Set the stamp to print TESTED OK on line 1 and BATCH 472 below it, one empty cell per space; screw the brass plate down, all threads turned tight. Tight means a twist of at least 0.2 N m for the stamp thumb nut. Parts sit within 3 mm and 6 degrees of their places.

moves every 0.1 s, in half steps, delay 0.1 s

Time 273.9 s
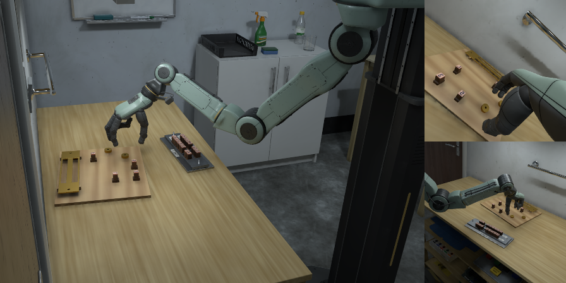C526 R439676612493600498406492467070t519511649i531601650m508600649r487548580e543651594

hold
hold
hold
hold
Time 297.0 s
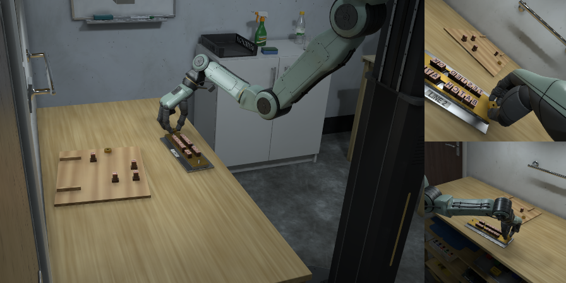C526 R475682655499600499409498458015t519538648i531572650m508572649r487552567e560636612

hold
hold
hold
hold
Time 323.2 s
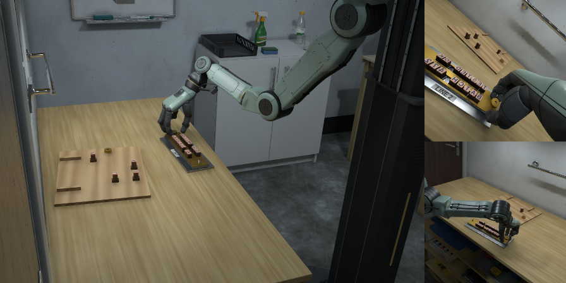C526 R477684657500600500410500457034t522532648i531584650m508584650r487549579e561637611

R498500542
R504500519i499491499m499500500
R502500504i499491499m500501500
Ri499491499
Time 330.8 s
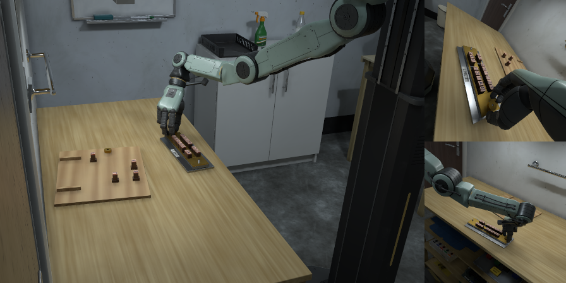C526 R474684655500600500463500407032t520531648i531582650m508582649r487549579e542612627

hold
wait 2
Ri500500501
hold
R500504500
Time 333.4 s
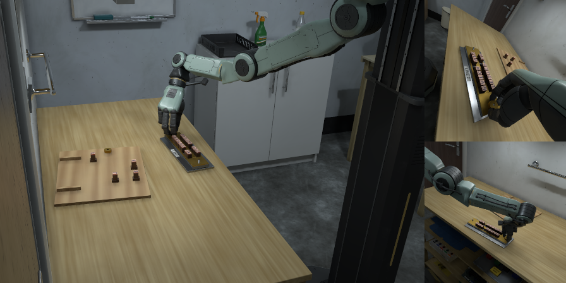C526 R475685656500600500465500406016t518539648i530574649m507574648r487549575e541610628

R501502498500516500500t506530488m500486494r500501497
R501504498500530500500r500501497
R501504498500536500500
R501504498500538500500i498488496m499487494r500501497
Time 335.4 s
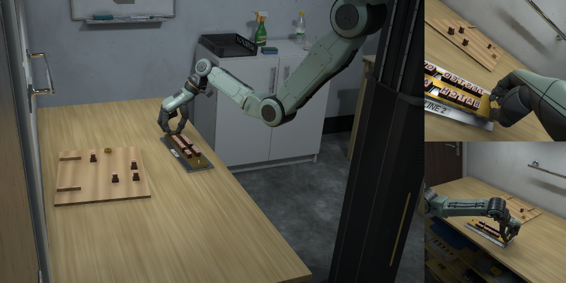C526 R475685655500600500403500477013t515541647i531572649m507574649r487552567e563640607

R498502503500540500500
R498502503501538503500t516528489i497489496m500485493
R498502503501526503500
Rt517529488
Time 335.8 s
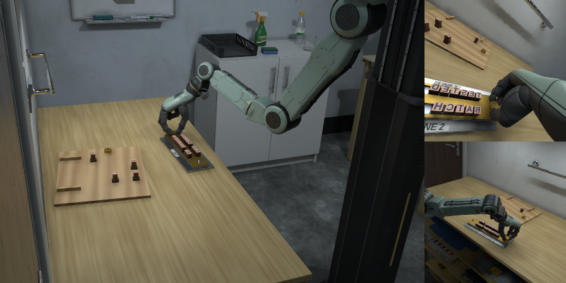C526 R475685655500600500400500502014t514540647i531573649m508575649r487552567e566644602

hold
Rt515529488i497485495m499488495
R499500497500500500500
Ri497484494m500491496
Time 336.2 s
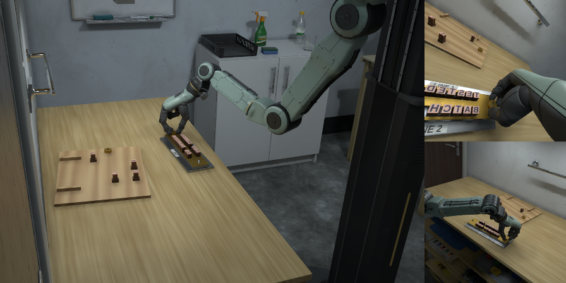C526 R475685656499600500400499504013t518540647i531575649m507570647r487552567e567645601

hold
R499500497i497483494m500494497
Rt511524491i497485495m500495498
Rt505511497i499494498m500498499
Rt500499500i501500500m500501500
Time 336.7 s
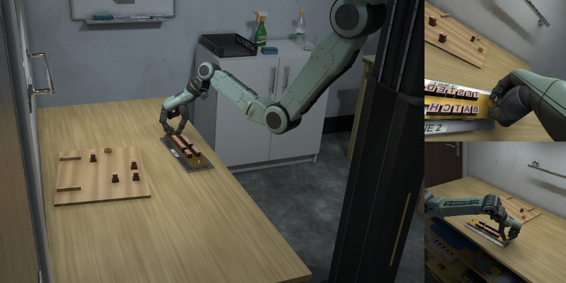C526 R475684656499600500400499503013t519540647i531576650m508569647r487552567e567644602

Ri500501500
Rt501499500m500501500
Ri499501500m500501500
Rt501499500i500502500m500503500
Rt502493500i500507500m500509501r500499502
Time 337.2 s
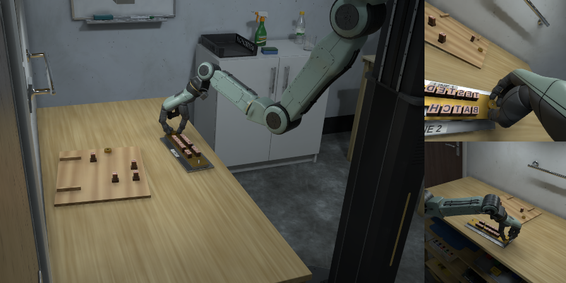C526 R475684656499600500400499504017t518538648i531577650m507570647r487552567e567644602

Rt502491500i500508500m501512502r500497507
Rt502491501i500505500m501512503r500497509
Rt501493501i500503500m501505502r500498508
R501500503t500498501r500500507
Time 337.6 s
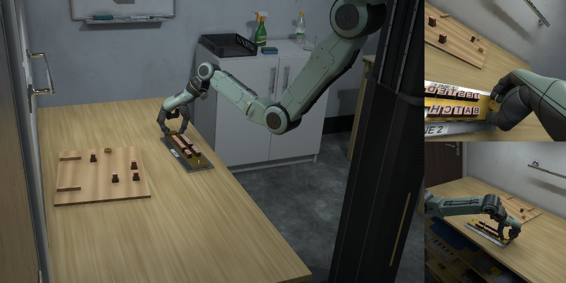C526 R475684655499600500400499504035t520529648i531584650m508583649r487549574e567644601

Rt499501500r500500504
Rt499508499i499497500m500497499r500500501
Rt500515497i499493499m499494498r500500497
Rt501520495i499491498m499492497
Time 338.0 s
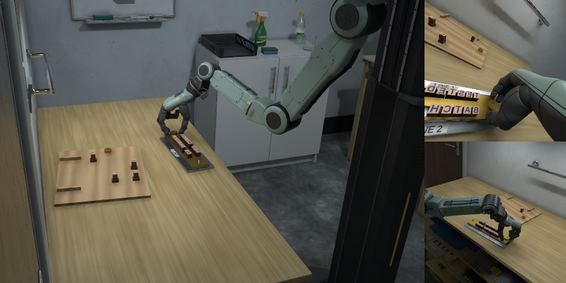C526 R475684656500600500400500504032t520532648i530584650m508582649r487548579e567644602

R500492500t500495501i500500501m500502501r500500502e501492498
R498476499t499490502i501503501r500500503e501478498
R497464498t499488502i501504501e498464499
R499464497t500495501i500501500e500464500
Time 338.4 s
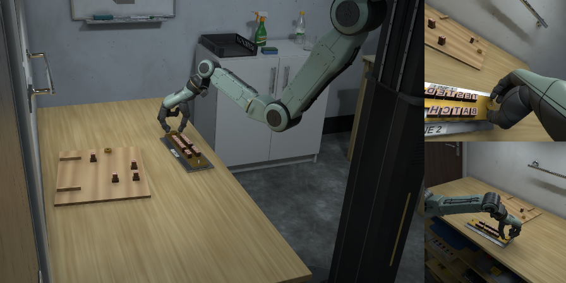C526 R475681656499600500400499504031t519532648i531582650m508582650r487548579e567642601

R501476498t501500500e500474500
Rt500501500
R500500500t500501500
hold
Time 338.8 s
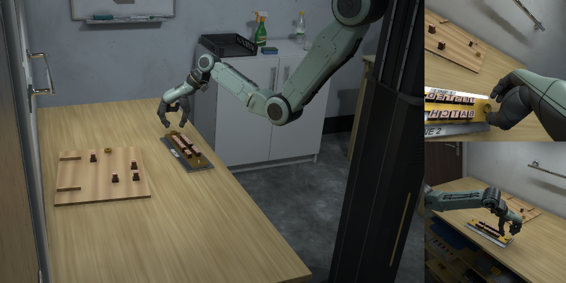C526 R475677655500600500400500504034t519529649i530582650m508582650r487548580e567637601

hold
R485498490
R467500478500498500500
R445502464500496500500
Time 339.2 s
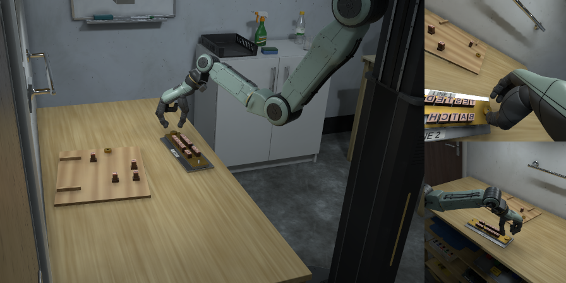C526 R473677654499600500400499504034t519530649i530582650m508582650r487548580e566637601

R428502452500496500500
R418500446502494501500
R413500443502494501500
R411500443501494503500
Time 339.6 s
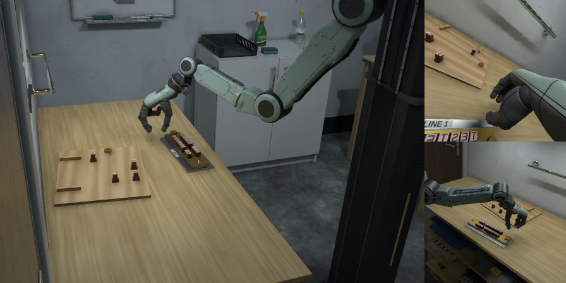C526 R457678643500600500400500500034t519530649i530582650m508582650r487549580e558634600

R410502440501494503500
R410504440499494502500
R410504440499494502500
R413504443501494503500
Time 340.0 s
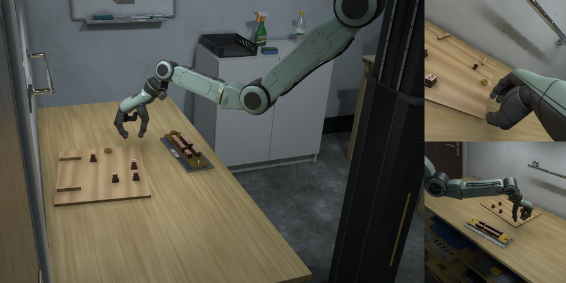C526 R437678630500600500400500495034t519530649i530582650m508582650r487549580e545626598

R418508446501494503500
R437512458501496503500
R457516471501498503500
R478514486501498503500
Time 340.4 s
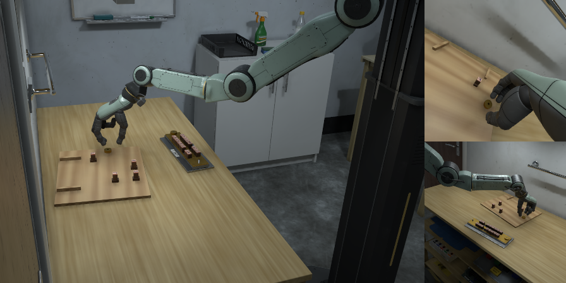C526 R421681620499600500400499491034t519530649i530582650m508582650r487549580e532615596

R494508498
hold
hold
hold
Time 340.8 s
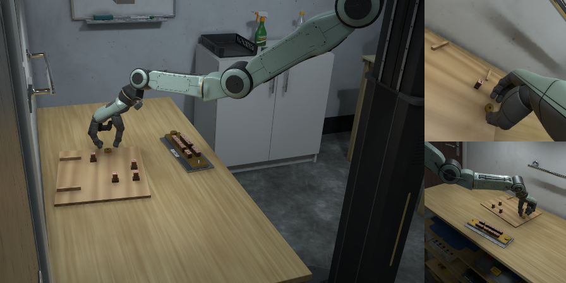C526 R419682619498600500400498491034t519530649i530582650m508582650r487549580e529613596

hold
hold
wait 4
R501512503
R501524503
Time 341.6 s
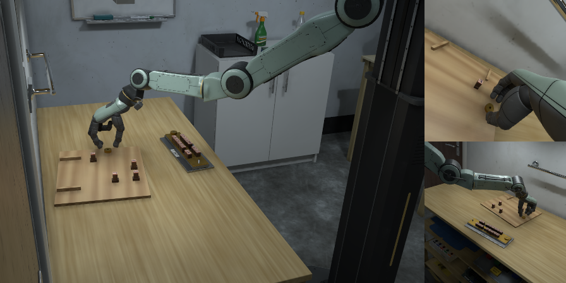C526 R419683619498600500400498491034t519530649i530582650m508582650r487549580e530613596

R499524502
R499516502
R500506500
hold
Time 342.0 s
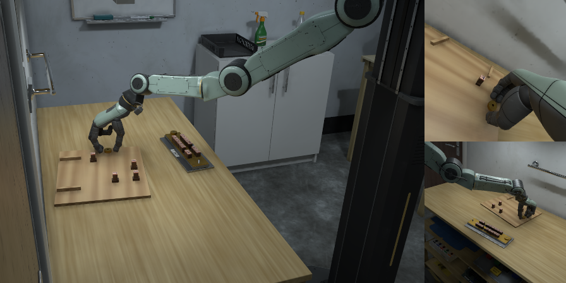C526 R419687619498600500400498491034t519530649i530582650m508582650r487549580e528611596

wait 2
Rt500502500i500499500m500498500
R500500500t500505500i500495500m500495500
Rm500495500
Rt500505500i500495500m500495500
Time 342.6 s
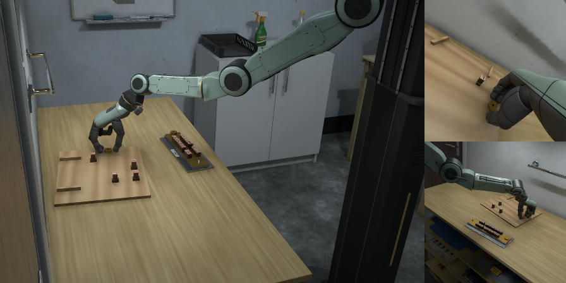C526 R419687619498600500400498491030t520531649i530581650m508581650r487549580e528611596

Rt500504500i500495500m500495500
Rt500504500i500495500m500495500
Rt500504500i500495500m500495500
Rt500499500i500501500m500494500
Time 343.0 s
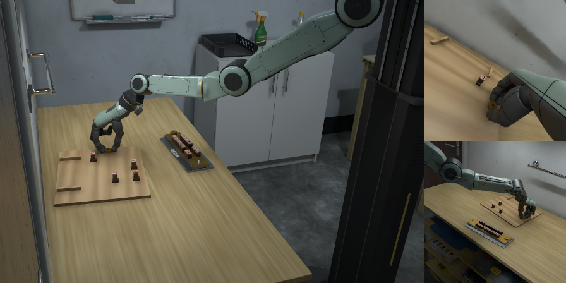C526 R419687619498600500400498491020t520536649i531575650m508574650r487549580e528611596

Rt500503499i500498499m500499499
Rt501509498i500496499m500498498r500500498
Rt501512497i499494499m500498498r500500496
Rt501509498i499496499
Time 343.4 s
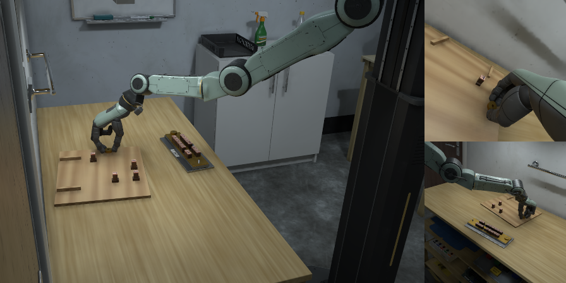C526 R419687619498600500400498491018t520536649i531574650m508572650r487549579e528611596

R500498500t501509497i499495498m499496498r500500496
R500482500i499494498r500500497
R503464499r500500497
R518456495500498500500t501510498r500501497
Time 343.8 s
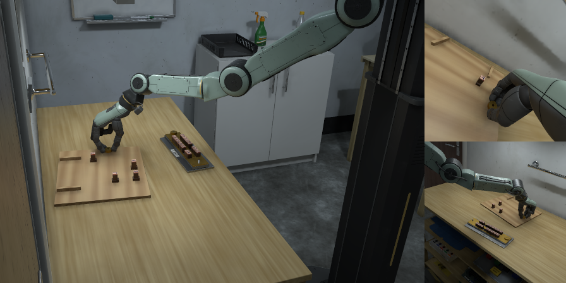C526 R419686619498600500400498491017t520537648i531574650m508572649r487549574e529612596

R534458492500494500500r500501497
R543462490500494500500t501512497i499493498m500496499r500501497
R557472487498492499500t501513497i499492498m500495499r500501497
R570482484499490497500r500501497
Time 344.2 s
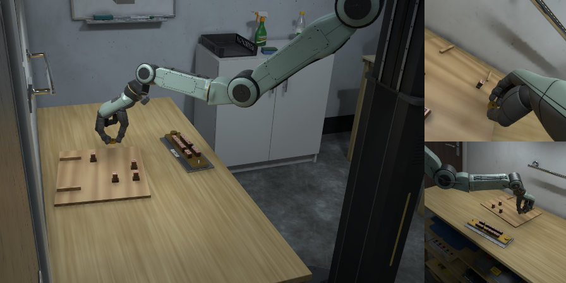C526 R425676618497600501401497488016t520537649i531574650m508572649r487550571e536620594

R583488480499490497500
R595492476498488499500r500501499
R605496476498488499500
R609498476499486497500
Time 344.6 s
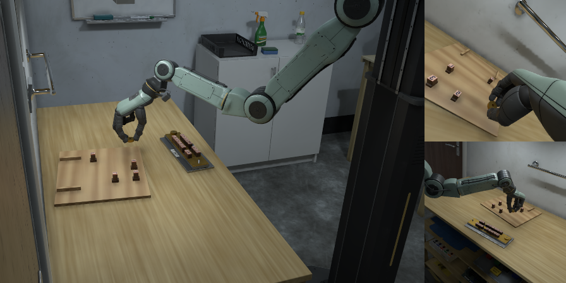C526 R443673614497600500402498480016t520538649i531574650m508572650r487551568e551632590

R608500475499486497500
R608500475499486497500
R608502475498486496500
R608504475497486498500
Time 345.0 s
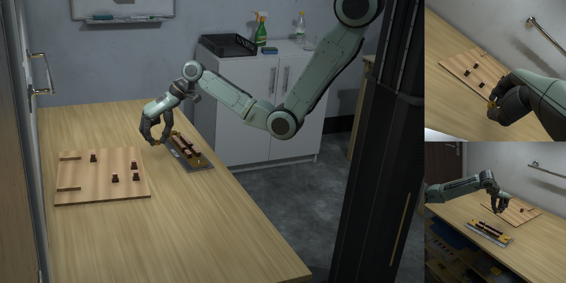C526 R467672609497600501404498471016t520538649i531574650m508572650r487551568e569642585

R608508475498486499500
R605512476499486497500
R592518477499488497500
R566528484499492497500
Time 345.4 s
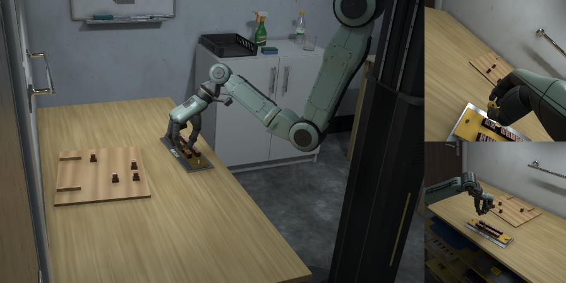C526 R490674603497600500408497461016t520538649i531574650m508572650r487551568e586648578

R539530492
R517522497499498497500
R503512499
hold
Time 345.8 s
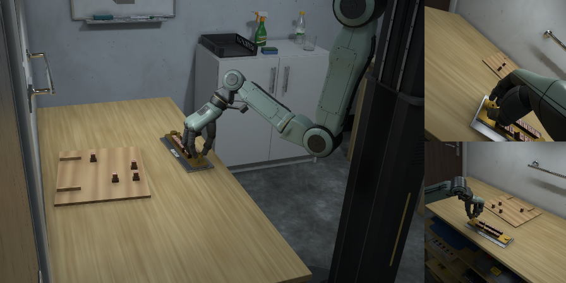C526 R500679601498600500409498458016t520538649i531574650m508572650r487551568e594649573

hold
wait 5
R500500500t501516495i498490496m500494497
R500504500t501519494i498488496m500492497
R499506502t501521493i498487496m500491496
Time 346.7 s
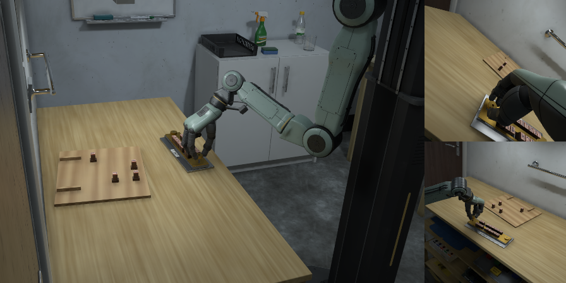C526 R500680601499600500409499458016t520538649i531574650m508571650r487551568e594649573

hold
R500504500
R500508500
R502510501
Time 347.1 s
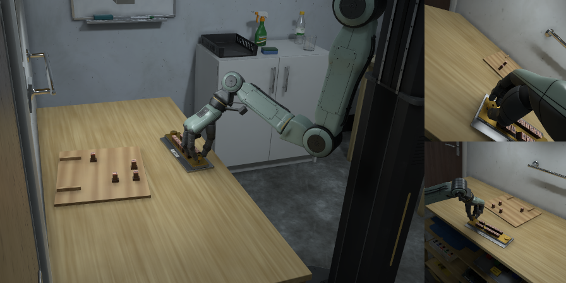C526 R500681601499600500409499458015t519538649i531573650m508571650r487551568e594649573

R503510499
R501512498
R500500500500500500500
hold
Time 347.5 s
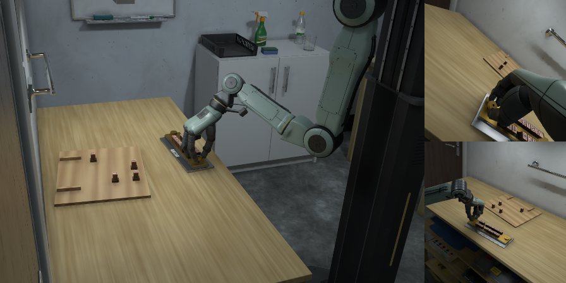C526 R500682601498600500409498458015t519538648i531573650m508571650r487551568e594649573

hold
Rt503520494
hold
hold
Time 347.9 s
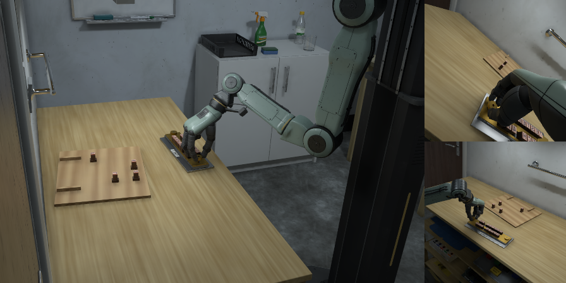C526 R500682601498600500409498458015t519538648i532573650m508571650r487551568e594649573

hold
R501502498498500499500
hold
hold
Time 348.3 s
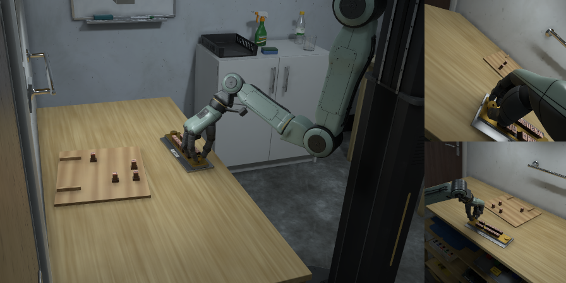C526 R500682601498600499409498458015t519538649i532573650m508571650r487551568e594649573

R500500500
R502498501
hold
R500498500
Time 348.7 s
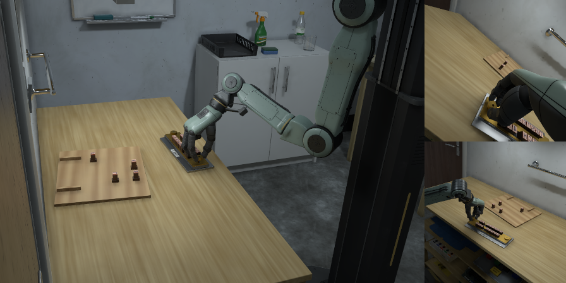C526 R500681601499600499409498458015t519538649i532573650m508571650r487551568e594649573

R498496499
R498498499t503521494i497487496
R498502499
hold
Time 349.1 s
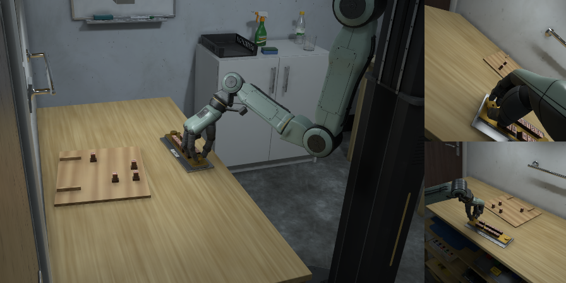C526 R500681601499600499409498458015t520538649i531573650m508571650r487551568e594649573

R501502498
R500504500
R500504500
R500502500
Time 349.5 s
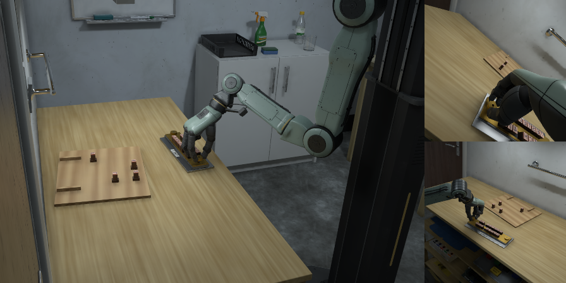C526 R500682601499600499409498458015t520538649i531573650m508571649r487551568e594649573

R500502500t502521493i497486495m500493497
R500504500
hold
R500502500
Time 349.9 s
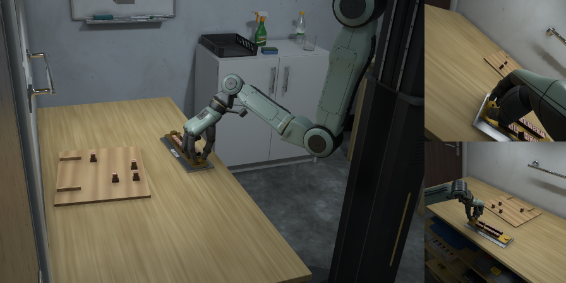C526 R500683601499600499409498458015t520538649i531573650m508571650r487551568e595649573

R498502499
R498504499
R500504500
hold
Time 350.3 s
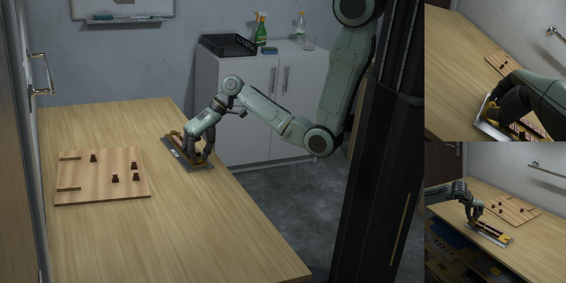C526 R500683601499600499409498458015t520538649i530573650m508570649r487551568e595649573

R500504500
hold
R500506500
hold
R500504500
hold
R500502500499500497500
R500500500500500500500t501521493m500494498
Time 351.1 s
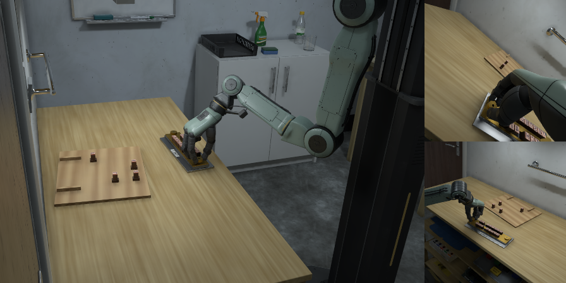C526 R500683601499600499409498458015t520538649i531573650m508570649r487551568e595649573

hold
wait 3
Rt500512497i499492498m500497499
Rt500501500i500499500m500499500
Rt500499500i500501500m500501500
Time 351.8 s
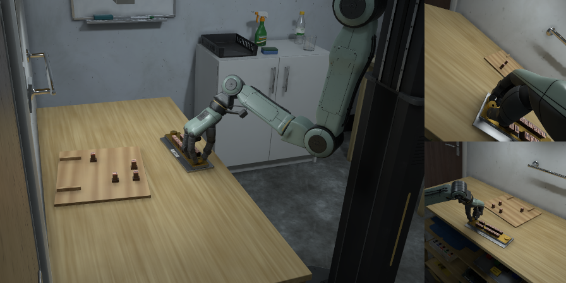C526 R500683601498600499409498458017t520536649i531574651m509571650r487551568e595649573

hold
Rt500500499i499501500m500501500
Rt500499500m500501500
Rt500496500i500504500m500505500
Rt500493500i500508499m500511500r500498505
Rt499495500r500497508
Rt499498500i500504500m500505500r500497508
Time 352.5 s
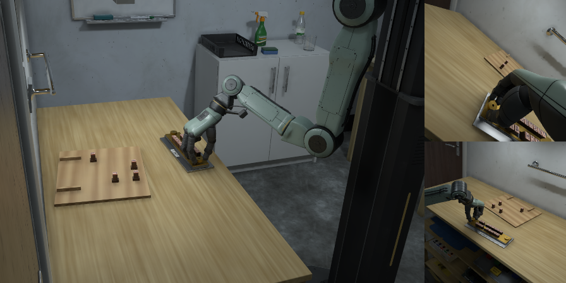C526 R500683601498600499409498458027t520532649i530579650m509577650r487551569e595649573

Rr500499507
Ri500499500
hold
Rr500500501
